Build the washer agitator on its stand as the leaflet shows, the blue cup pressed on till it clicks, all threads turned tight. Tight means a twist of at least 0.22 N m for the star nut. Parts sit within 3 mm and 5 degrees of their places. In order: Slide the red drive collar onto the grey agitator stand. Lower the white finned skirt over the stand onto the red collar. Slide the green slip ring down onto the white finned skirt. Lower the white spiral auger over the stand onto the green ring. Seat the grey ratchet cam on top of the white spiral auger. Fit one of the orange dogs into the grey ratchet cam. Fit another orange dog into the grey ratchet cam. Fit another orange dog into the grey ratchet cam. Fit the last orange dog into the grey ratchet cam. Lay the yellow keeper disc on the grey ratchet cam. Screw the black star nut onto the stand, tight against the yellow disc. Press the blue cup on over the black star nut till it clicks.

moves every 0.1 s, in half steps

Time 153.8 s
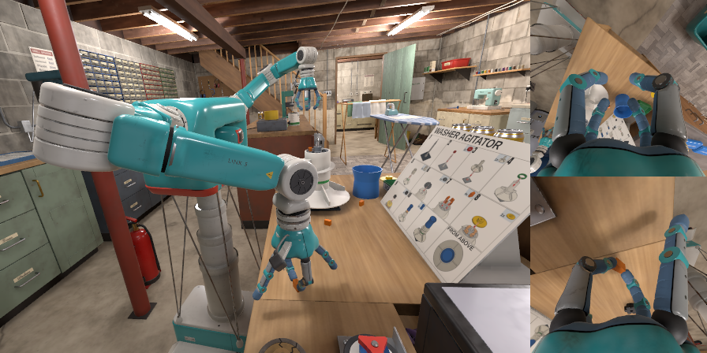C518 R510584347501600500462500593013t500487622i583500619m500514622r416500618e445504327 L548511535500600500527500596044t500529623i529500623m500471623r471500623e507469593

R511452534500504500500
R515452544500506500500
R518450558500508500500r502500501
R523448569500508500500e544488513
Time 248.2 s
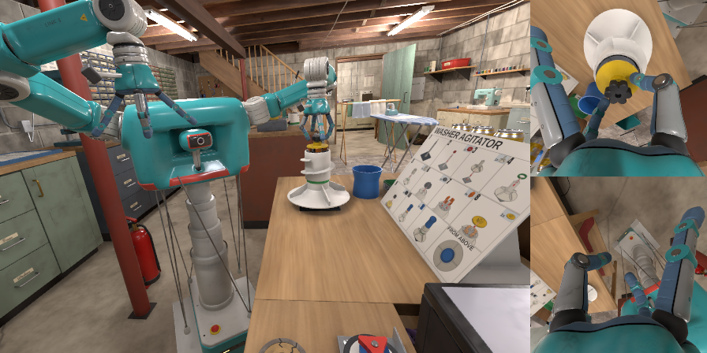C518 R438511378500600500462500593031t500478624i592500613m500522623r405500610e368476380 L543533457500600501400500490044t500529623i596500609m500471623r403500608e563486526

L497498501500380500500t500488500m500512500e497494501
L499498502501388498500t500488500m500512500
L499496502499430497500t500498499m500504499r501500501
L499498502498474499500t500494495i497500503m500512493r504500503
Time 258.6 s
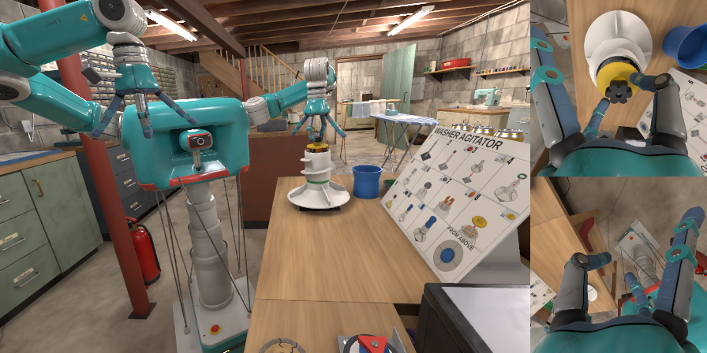C518 R438511378500600500462500593031t500478624i592500613m500522623r405500610e368476380 L543534458500600500555500584044t500529623i596500608m500472623r406500611e563486527

L499498502500380500500
L500496500500380500500
L500498500500378500500r498500498
L499498502500378500500
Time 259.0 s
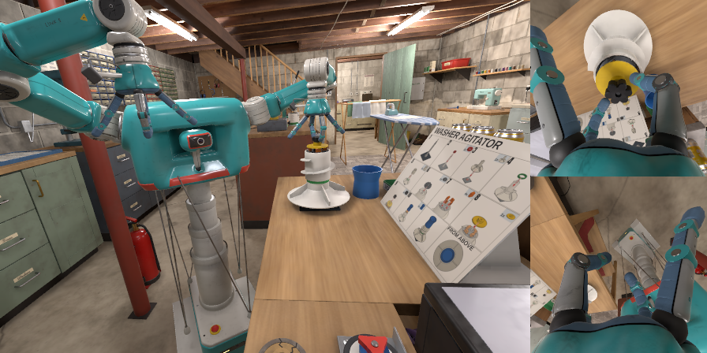C518 R438511378500600500462500593031t500478624i592500613m500522623r405500610e368476380 L543534458500600500468500595044t500529623i596500608m500472623r406500611e563486527

L499498502498380499500
L499498502498380499500
L499498502500380500500r498500498
L499496502500380500500
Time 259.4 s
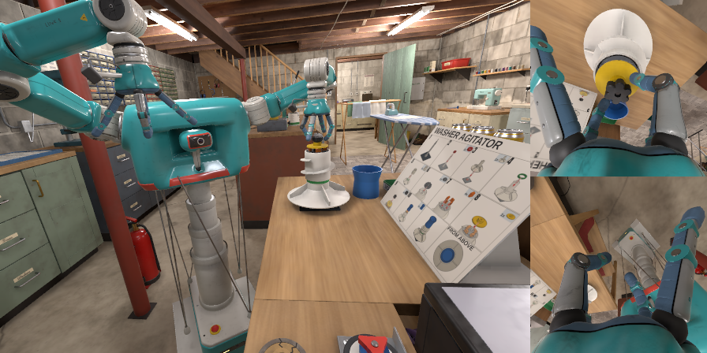C518 R438511378500600500462500593031t500478624i592500613m500522623r405500610e368476380 L543534458500600500406500535044t500529623i596500608m500472623r407500611e563486527

L499496502500380500500
L499498502500380500500t500496500m500503500r497500497
L499498502500380500500t500488500m500511500
L500498500500388500500e497492501
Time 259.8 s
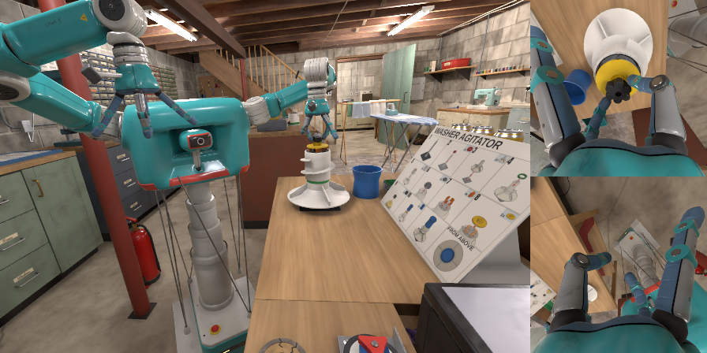C518 R438511378500600500462500593031t500478624i592500613m500522623r405500610e368476380 L543534458500600500413500450033t500523623i596500608m500477623r408500612e563486527

L499498502500428500500t500496500m500504500
L499496502t500497497i498500501m500505497r497500497
Lt500492494i496500504m500513492r499500500
Li495500504m500513493r503500502
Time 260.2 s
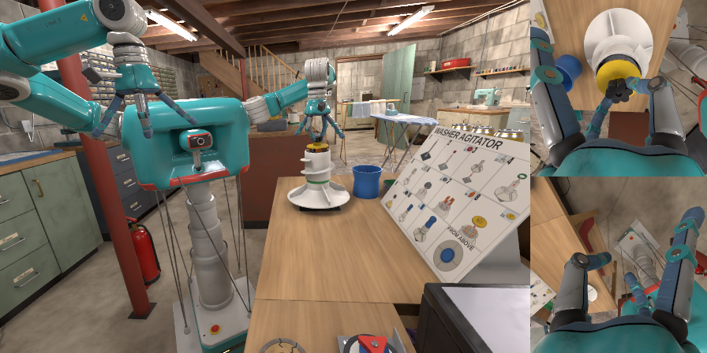C518 R438511378500600500462500593031t500478624i592500613m500522623r405500610e368476380 L543534458500600501426500433027t500521622i594500610m500481621r408500612e563485527

L497496501500508500500t500491497i495500504m500511496r505500504
L497496501500546500500i495500504r505500504
L499496502500590500500i495500504r506500504
L499498502500614500500i494500504r504500503
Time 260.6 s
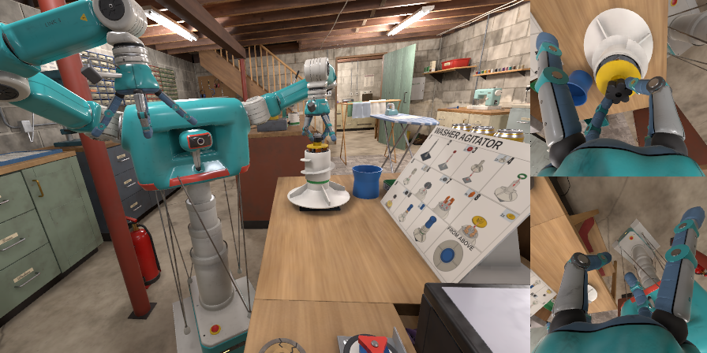C518 R438511377500600500462500593031t500478624i592500613m500522623r405500610e368476380 L543534458500600501404500471027t500520623i588500615m500480622r414500617e563485527

L499498504500618500500
L499498504500620500500i494500504r503500502
L499498502500622500500i494500503m500511495r501500500
L499498502500622500500t500491496i494500503m500514494
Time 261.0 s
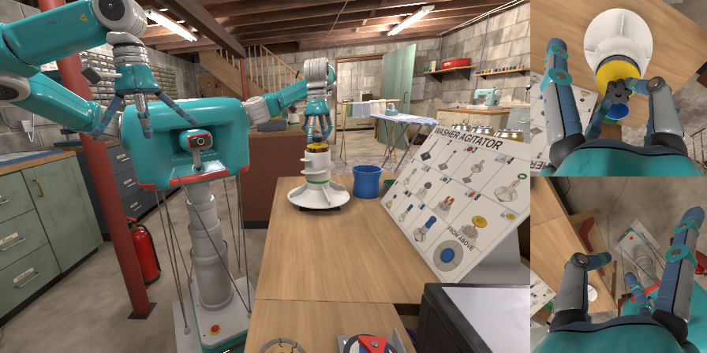C518 R438511378500600500462500593031t500478624i592500613m500522623r405500610e368476380 L543534458500600500418500557026t500520622i581500619m500480622r417500619e563485527

L499498504500620500500t500493497m500511495r501500500
L499498504500620500500i496500502r504500502
L499496502502622501500t500492496i496500502m500513494r506500503
L499496502502622501500t500490495m500516492
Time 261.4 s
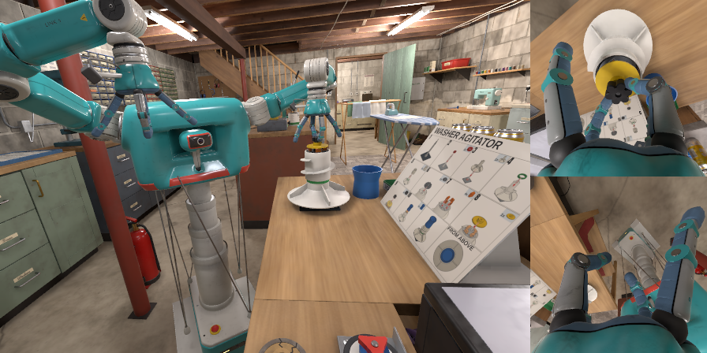C518 R438511378500600500462500593031t500478624i592500613m500522623r405500610e368476380 L543534458500600500493500600026t500519622i577500621m500480622r421500620e563486527

L499498502500620500500t500488494m500519490r504500502
L499496504500620500500t500493497m500511495r504500502
L499496504500622500500e497494501
L499496504500622500500t500493497m500513495
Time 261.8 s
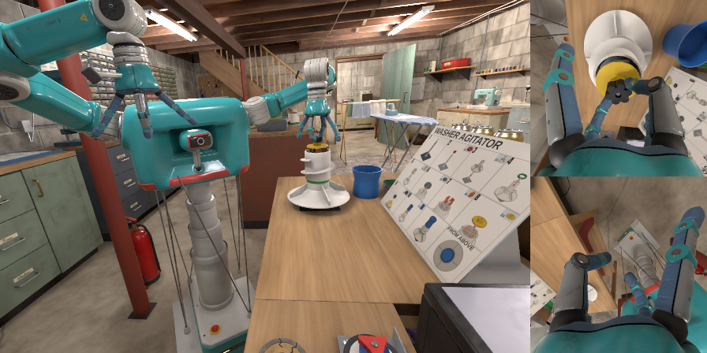C518 R438511377500600500462500593031t500478624i592500613m500522623r405500610e368476380 L543534458500600500573500568026t500519622i575500622m500480622r424500622e563486527

L497496503500622500500t500490496m500516493r501500500
L499496504500620500500t500488494m500519491
L499496504500620500500t500486493m500521489
L499496504500622500500t500484491m500523487
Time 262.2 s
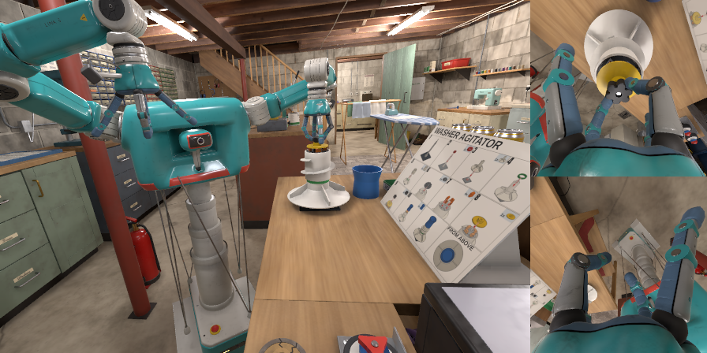C518 R438512377500600500462500593031t500478624i592500613m500522623r405500610e368476379 L543534457500600500599500485025t500519622i575500622m500481622r425500622e563486527

L499496504500622500500t500482490m500525485
L499496504500620500500
L499496504500620500500
L499496502500622500500
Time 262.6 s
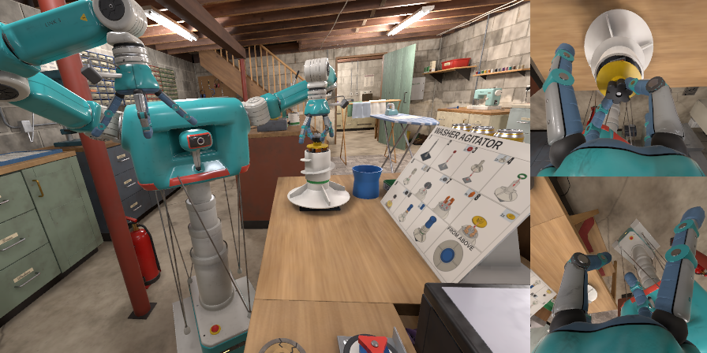C518 R438511377500600500462500593031t500478624i592500613m500522623r405500610e368476379 L543534458500600500550500414025t500519622i575500622m500481622r425500622e564487527

L499496502500614500500t500486493m500519490e498496499
L499496504500574500500t500495498m500507497
L499496504500528500500t500501500m500499500
L499496502500502500500t500502500m500498500
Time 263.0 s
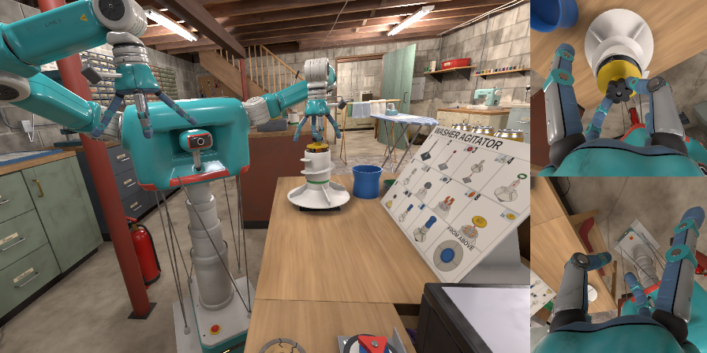C518 R438511377500600500462500593031t500478624i592500613m500522623r405500610e368476380 L543534458500600500508500400028t500521623i575500622m500480622r425500622e563486527

L499496502500486500500t500503500m500497500
L499498502500448500500t500503500m500496500
L499498502500408500500t500506500i510500495m500493500r490500495
L499498502500388500500t500506500i512500494m500493501r486500492
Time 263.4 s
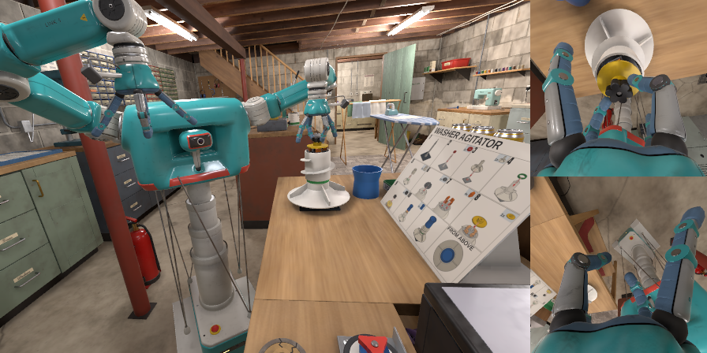C518 R438511378500600500462500593031t500478624i592500613m500522623r405500610e368476380 L543534458499600500553500415039t500527623i580500620m500475622r421500620e563486527

L499498502500382500500t500505500i512500493r488500493
L499496502501380498500t500502500i509500494r489500493
L499496502501380498500t500499500i505500496m500499500r492500495
L498498499500380500500i506500496r493500495
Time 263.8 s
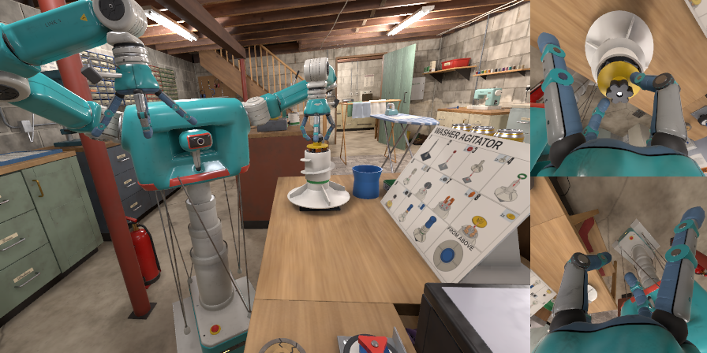C518 R438511378500600500462500593031t500478624i592500613m500522623r405500610e368476380 L543534458500600500599500487045t500529623i589500615m500471623r407500612e563486527

L498498499498378499500t500499500i504500497r496500496
L499498502500378500500
L499498502500380500500i505500496
L499496502500380500500r497500497
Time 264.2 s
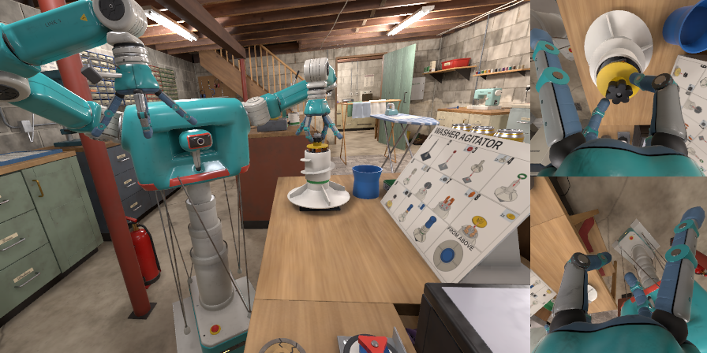C518 R438511378500600500462500593031t500478624i592500613m500522623r405500610e368476380 L543534458500600500572500570044t500529623i594500611m500471623r407500612e563486527

L499496502500380500500r497500497e497492501
L499498502500380500500
L499498502498380499500
L499498502500380500500
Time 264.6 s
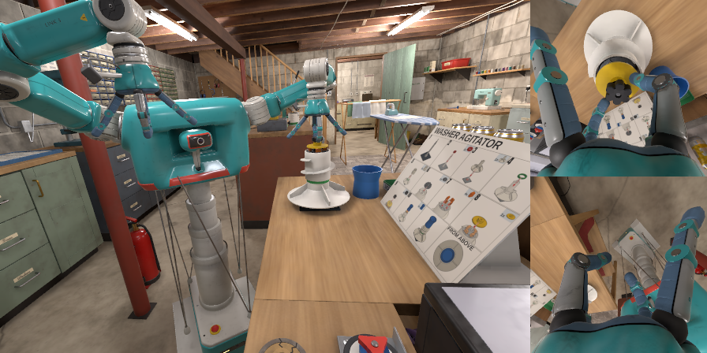C518 R438511378500600500462500593031t500478624i592500613m500522623r405500610e368476380 L543534458500600500491500600044t500529623i595500610m500471623r408500612e563485527

L500496500500380500500
L500498500500378500500
L499498502500378500500
L499498502500380500500
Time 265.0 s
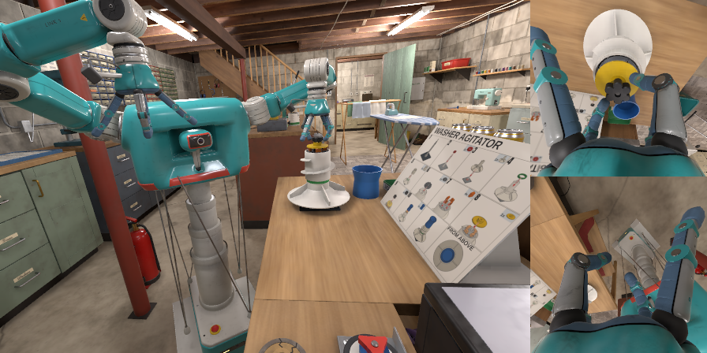C518 R438511378500600500462500593031t500478624i592500613m500522623r405500610e368476380 L543534458500600500416500555044t500529623i595500610m500471623r408500612e563486527

L499498502500380500500
L499498502500380500500
L499496502500380500500t500496500m500504500
L499496502501380498500t500488500m500512500
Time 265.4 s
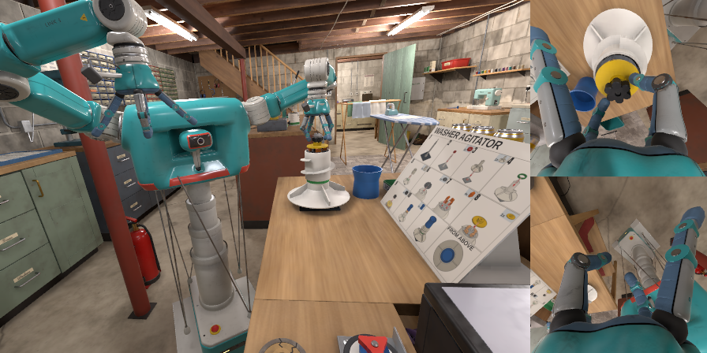C518 R438511378500600500462500593031t500478624i592500613m500522623r405500610e368476380 L543534458500600500405500469041t500527623i595500610m500473623r408500612e563486527

L499498502501388498500
L497498501498430499500t500497499m500503499
L499498502498474499500t500495496i499500500m500508495r498500498
Lt500489493i497500503m500517490r501500500
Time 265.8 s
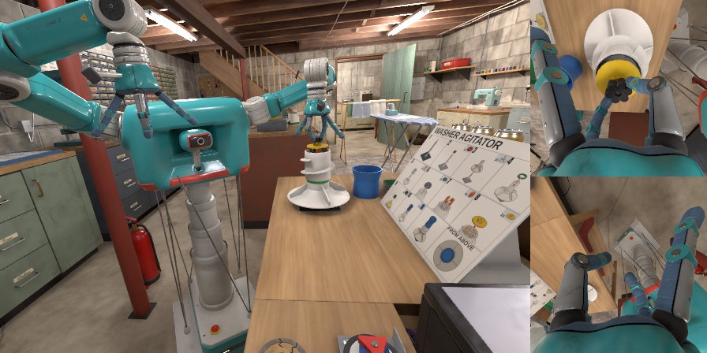C518 R438511378500600500462500593031t500478624i592500613m500522623r405500610e368476380 L543534458500600500426500433028t500521622i594500611m500479622r408500612e563486527

Lt500486492i494500504m500521488r503500502
L499496502500508500500t500489495i494500504m500515493r504500503
L499496502500546500500t500487494i495500504m500517492r503500502
L499496502500590500500i494500504e498494499
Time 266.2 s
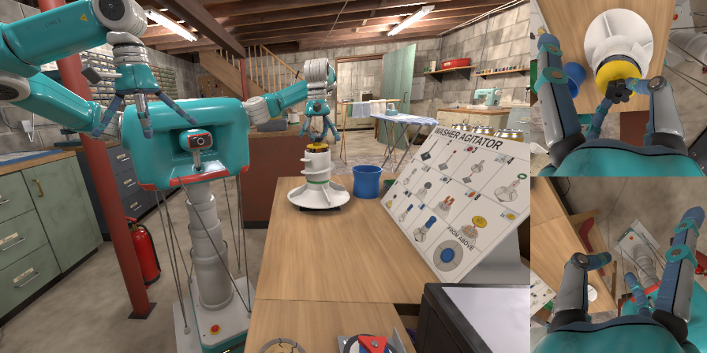C518 R438511377500600500462500593031t500478624i592500613m500522623r405500610e368476380 L543534458500600500413500452026t500520622i588500615m500481621r416500618e563486527

L499498502500612500500m500518491
L499498502500618500500t500487494i495500503r499500499
L499496502500620500500t500487494i495500503m500519491
L499496502500622500500t500486493i495500503m500520490
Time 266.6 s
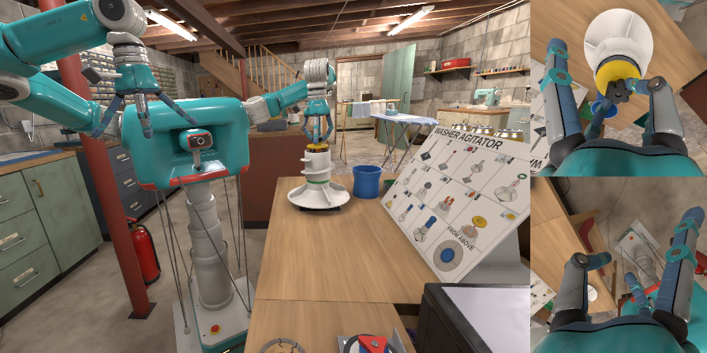C518 R438511377500600500462500593031t500478624i592500613m500522623r405500610e368476379 L543534458500600500407500536026t500520622i581500619m500481621r419500620e563485527

L499498504500622500500i496500502
L499498504500620500500t500485493m500521489
L499496504502620501500t500484492m500523487
L499496502502620501500t500483491i498500501m500525486
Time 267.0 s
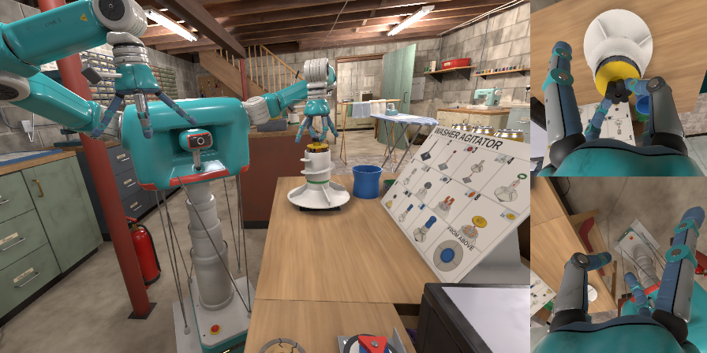C518 R438511377500600500462500593031t500478624i592500613m500522623r405500610e368476379 L543534458500600500470500595025t500519622i578500621m500481622r419500620e563486527

L499498502500620500500
L499498504500620500500
L499496504500622500500e497496501
L499496502500622500500t500486493i499500500m500523488
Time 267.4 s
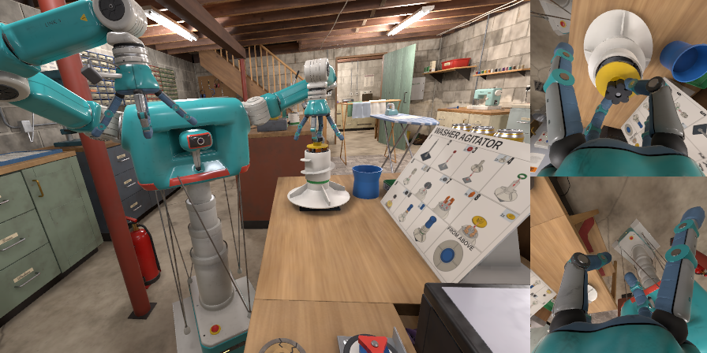C518 R438512377500600500462500593031t500478624i592500613m500522623r405500610e368476379 L543534457500600500556500583025t500519622i577500622m500481622r419500620e563486527

L499496504500620500500t500484491m500525485
L499496504500614500500t500486493i499500500m500522488
L499498504500592500500t500484492m500524487
L499496504500566500500t500483491m500525485
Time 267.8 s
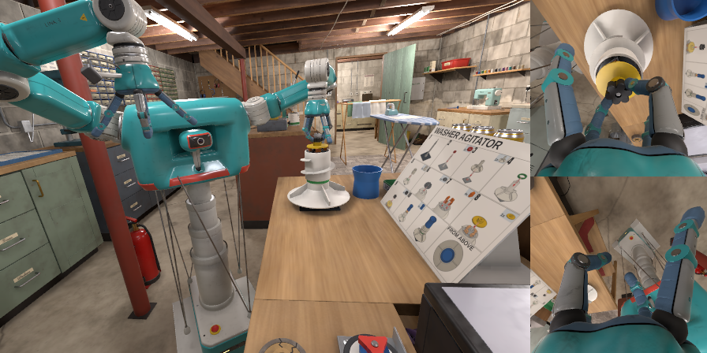C518 R438511377500600500462500593031t500478624i592500613m500522623r405500610e368476380 L543534457500600499597501523025t500519622i575500622m500481622r419500620e563486527

L499496504501554498500
L499496504501554498500
L499496504500554500500
L499496504500554500500
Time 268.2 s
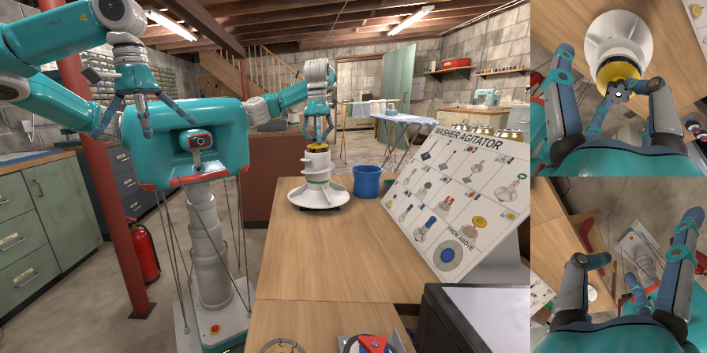C518 R438511377500600500462500593031t500478624i592500613m500522623r405500610e368476380 L543534457500600500599500484025t500519622i575500622m500481622r419500620e563486527

L499496504500554500500
L499496504500556500500
L499496504500556500500
L499496504500552500500
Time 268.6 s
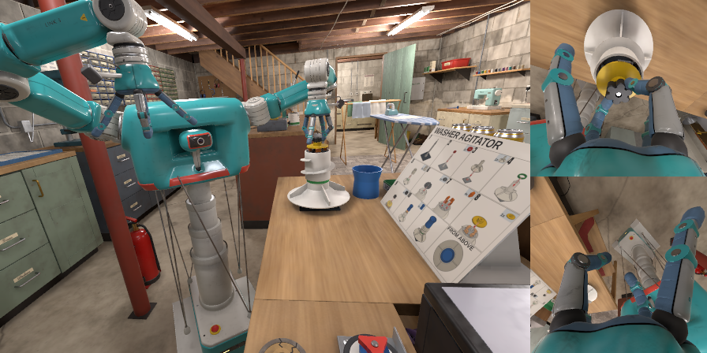C518 R438511377500600500462500593031t500478624i592500613m500522623r405500610e368476380 L543534457500600500584500446025t500519622i575500622m500481622r419500620e564487527

L499496504500540500500
L499496504500528500500
L499496504500520500500
L499498502500494500500
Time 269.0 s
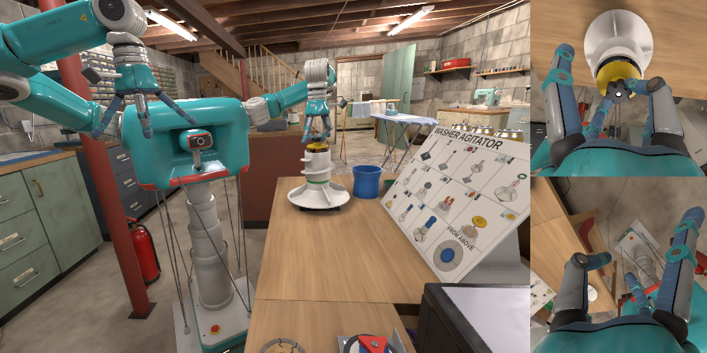C518 R438511377500600500462500593031t500478624i592500613m500522623r405500610e368476380 L543534457500600500574500433025t500519622i575500622m500481622r419500620e564487527

hold
hold
hold
hold
L499496504500504500500t500488494i499500500m500518491
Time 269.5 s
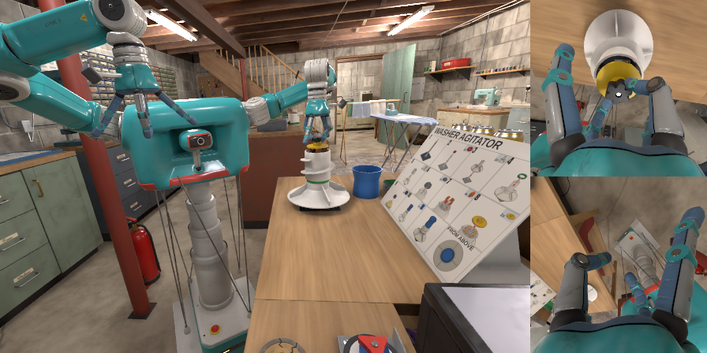C518 R438511378500600500462500593031t500478624i592500613m500522623r405500610e368476380 L543534457500600500577500436025t500519622i575500622m500481621r419500620e564487527

L499498504501508498500t500494497m500510496r497500498
L500498504501510498500t500493497m500511496r496500498
L500498504500512500500t500490496i501500500m500514494
L501498503500514500500t500487494m500517492
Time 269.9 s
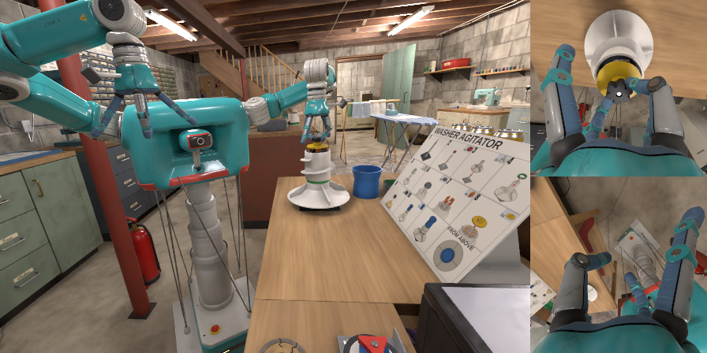C518 R438511377500600500462500593031t500478624i592500613m500522623r405500610e368476380 L543534458500600500572500431026t500520622i575500622m500481622r417500619e564487527

L501498503500514500500t500485493m500519490
L501498503500510500500t500483491m500522488
Lt500482490m500524486
hold
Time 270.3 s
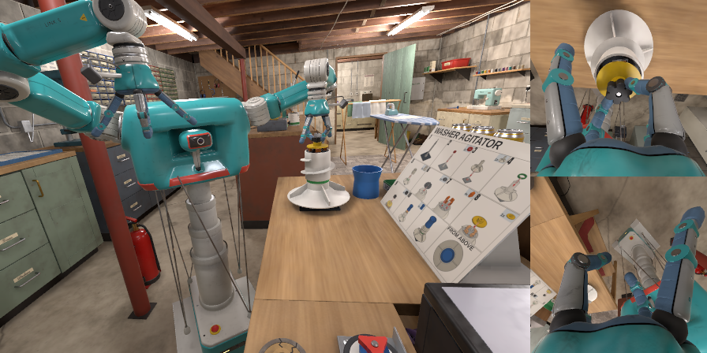C518 R438511377500600500462500593031t500478624i592500613m500522623r405500610e368476380 L543534457500600500569500427025t500519622i576500622m500481622r416500618e564487527

hold
Lt500486493m500520490r501500501
Lt500501502i499500501m500505500r504500502
Lt500526507i498500501m500481506r508500504
Lt500541504i497500501m500457504
Lt500542500m500456502
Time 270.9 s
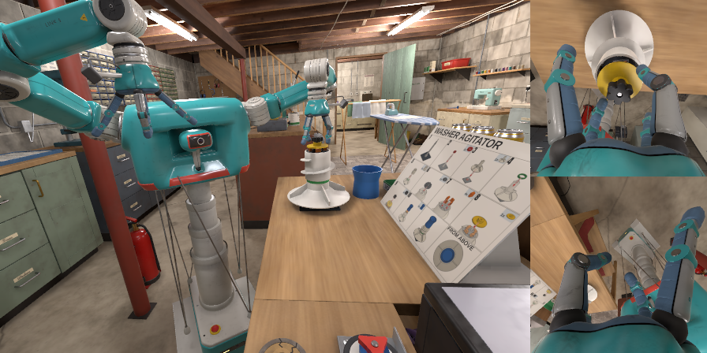C518 R438511378500600500462500593031t500478624i592500613m500522623r405500610e368476380 L543534458500600500568500427079t500549629i573500623m500457628r426500624e564487527

Lt500529496m500465497
Lt500516496m500479495
Lt500509497
Lt500506498
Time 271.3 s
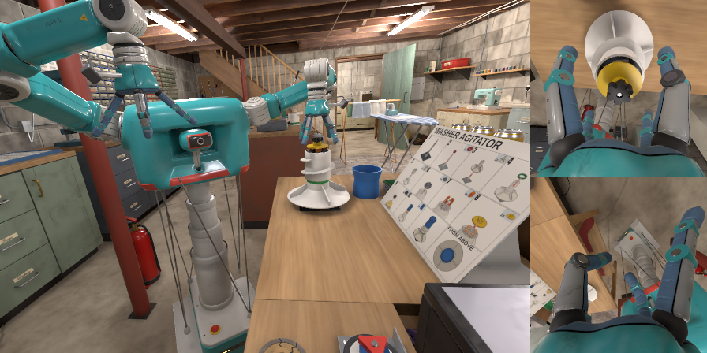C518 R438511378500600500462500593031t500478624i592500613m500522623r405500610e368476380 L543534458500600500568500427126t500572624i572500623m500429624r428500625e564487527

L499488502t500503499m500497499
L499472502t500500499
L509464504t500499500
L523468507500498500500
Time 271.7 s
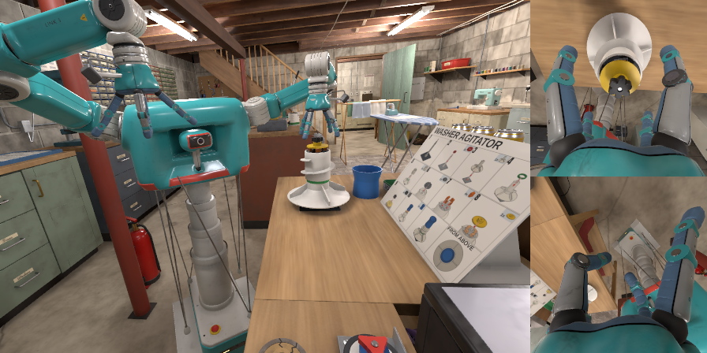C518 R438511378500600500462500593031t500478624i592500613m500522623r405500610e368476380 L545529458500600500568500427126t500573623i572500623m500427623r428500625e563486527

L544476513500492500500
L562482517500486500500
L571490521500484500500t500497501i496500501m500504501r503500500
L576498520500482500500t500490503i485500504m500515504r514500503
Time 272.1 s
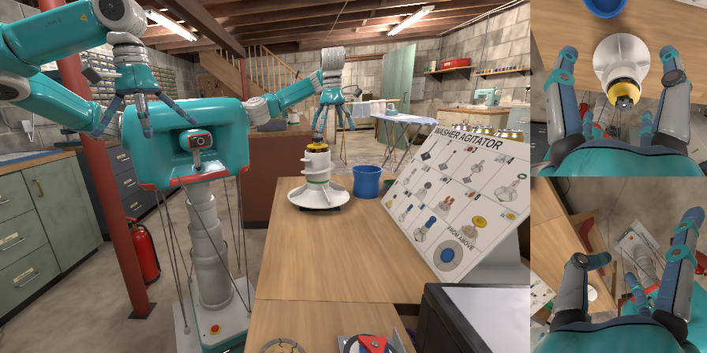C518 R438511378500600500462500593031t500478624i592500613m500522623r405500610e368476380 L559527461500600500575500434126t500571624i571500624m500429624r431500626e562485532

L578506521500480500500t500497501i495500502m500505502r504500500
L578514521500478500500t500490503i484500504m500516504r515500502
L574522520501478498500t500501499i501500499m500499499r495500497
L566528517501478498500t500492501i487500501m500512501r509500501
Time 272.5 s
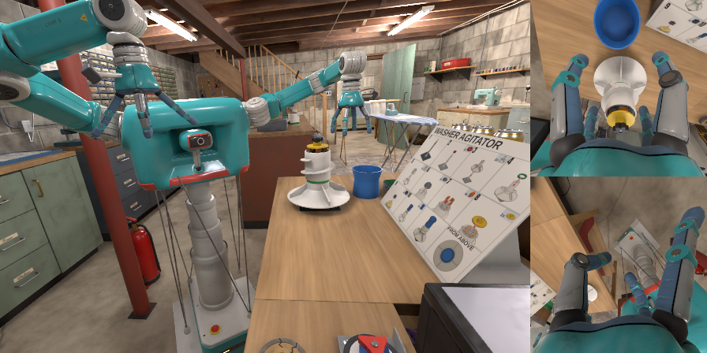C518 R438511378500600500462500593031t500478624i592500613m500522623r405500610e368476380 L575531465500600500585500447111t500564626i560500627m500440627r440500627e560485535

L559532514498480499500t500506497i511500496m500490496r489500495
L553536514500482500500
L544540513500484500500
L539546510501484498500r495500498
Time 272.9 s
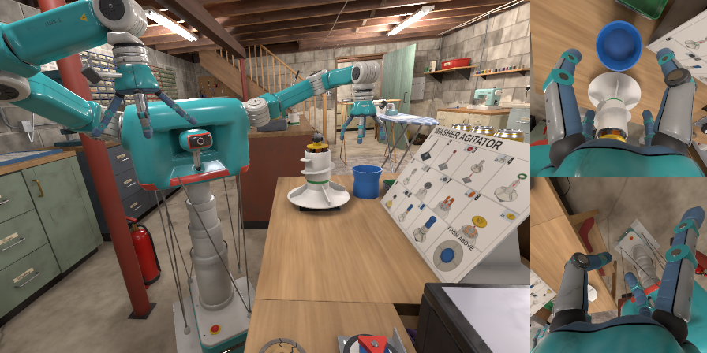C518 R438511378500600500462500593031t500478624i592500613m500522623r405500610e368476380 L586539468500600500591500459124t500569623i568500623m500432624r432500623e561486535

L533550508501484498500
L527554508500486500500r499500500
L521556506498488499500m500499500
L515558506498490499500
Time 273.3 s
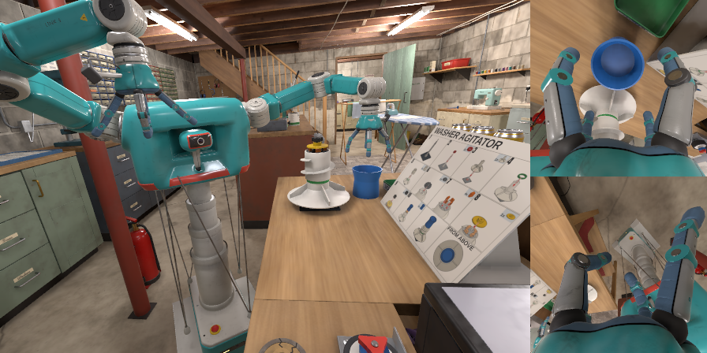C518 R438511378500600500462500593031t500478624i592500613m500522623r405500610e368476380 L592552469500600500595500468126t500570623i570500623m500430623r430500623e562488534

L507554503
L503544503500498500500
L499526502
L499510502
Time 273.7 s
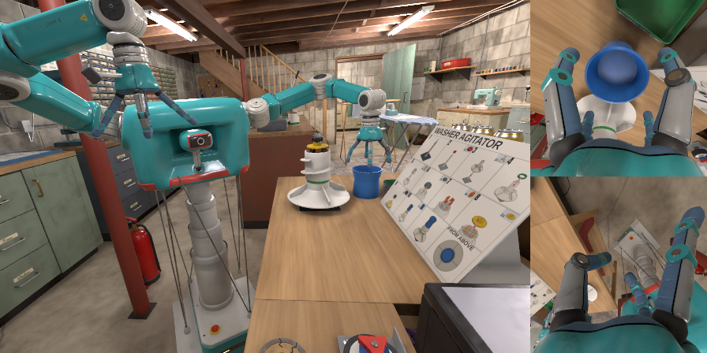C518 R438511378500600500462500593031t500478624i592500613m500522623r405500610e368476380 L593560470500600500595500470126t500570623i570500623m500430623r430500623e563490533

hold
hold
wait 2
L499512504
L497528507
